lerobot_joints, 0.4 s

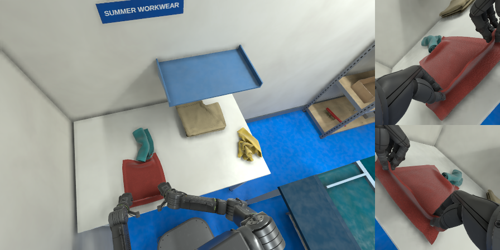R joints 13 14 -56 97 -7 -67 60, 414 18 47, -5 13 -99, 100 5 -4, 0, tips 11 29 106, 15 42 105, 2 40 106, -10 38 102, -23 40 92. L joints -3 15 -8 101 22 -61 -10, 448 186 48, -6 -3 -100, -94 34 4, 0, tips 13 -29 106, 15 -42 105, 4 -42 106, -10 -38 103, -23 -40 91. Torso joints 871. Base. Camera 219 26 1214, 39 -26 -88, -46 -89 6
{"right_j1.pos": 12.5, "right_j2.pos": 13.6, "right_j3.pos": -55.6, "right_j4.pos": 96.8, "right_j5.pos": -7.2, "right_j6.pos": -67.0, "right_j7.pos": 60.2, "right_grip.pos": 0, "right_thumb_x.pos": 10.7, "right_thumb_y.pos": 29.1, "right_thumb_z.pos": 105.8, "right_index_x.pos": 14.6, "right_index_y.pos": 41.5, "right_index_z.pos": 105.0, "right_middle_x.pos": 2.3, "right_middle_y.pos": 40.0, "right_middle_z.pos": 105.7, "right_ring_x.pos": -10.5, "right_ring_y.pos": 38.4, "right_ring_z.pos": 102.4, "right_little_x.pos": -23.4, "right_little_y.pos": 40.3, "right_little_z.pos": 92.0, "left_j1.pos": -3.5, "left_j2.pos": 14.6, "left_j3.pos": -8.4, "left_j4.pos": 100.8, "left_j5.pos": 22.4, "left_j6.pos": -61.2, "left_j7.pos": -10.1, "left_grip.pos": 0, "left_thumb_x.pos": 12.7, "left_thumb_y.pos": -29.4, "left_thumb_z.pos": 105.9, "left_index_x.pos": 15.3, "left_index_y.pos": -41.7, "left_index_z.pos": 105.1, "left_middle_x.pos": 4.3, "left_middle_y.pos": -41.9, "left_middle_z.pos": 105.8, "left_ring_x.pos": -10.5, "left_ring_y.pos": -37.8, "left_ring_z.pos": 102.6, "left_little_x.pos": -23.3, "left_little_y.pos": -39.7, "left_little_z.pos": 91.3, "t1.pos": 871.1, "forward.pos": 0.0, "left.pos": 0.0, "turn_left.pos": 0.0}

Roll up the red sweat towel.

{"right_j1.pos": 16.3, "right_j2.pos": 11.5, "right_j3.pos": -53.5, "right_j4.pos": 89.9, "right_j5.pos": 2.5, "right_j6.pos": -68.2, "right_j7.pos": 56.6, "right_grip.pos": 0, "right_thumb_x.pos": 15.0, "right_thumb_y.pos": 53.6, "right_thumb_z.pos": 96.7, "right_index_x.pos": 16.1, "right_index_y.pos": 30.4, "right_index_z.pos": 100.3, "right_middle_x.pos": 3.5, "right_middle_y.pos": 33.8, "right_middle_z.pos": 102.7, "right_ring_x.pos": -10.5, "right_ring_y.pos": 38.4, "right_ring_z.pos": 102.4, "right_little_x.pos": -23.3, "right_little_y.pos": 40.3, "right_little_z.pos": 92.0, "left_j1.pos": 3.0, "left_j2.pos": 13.0, "left_j3.pos": -10.5, "left_j4.pos": 93.4, "left_j5.pos": 19.8, "left_j6.pos": -67.4, "left_j7.pos": -8.2, "left_grip.pos": 0, "left_thumb_x.pos": 15.2, "left_thumb_y.pos": -54.6, "left_thumb_z.pos": 95.9, "left_index_x.pos": 16.9, "left_index_y.pos": -30.9, "left_index_z.pos": 100.7, "left_middle_x.pos": 4.3, "left_middle_y.pos": -36.1, "left_middle_z.pos": 102.8, "left_ring_x.pos": -10.5, "left_ring_y.pos": -37.8, "left_ring_z.pos": 102.6, "left_little_x.pos": -23.1, "left_little_y.pos": -39.6, "left_little_z.pos": 91.3, "t1.pos": 871.1, "forward.pos": -0.1, "left.pos": 0.0, "turn_left.pos": 0.0}
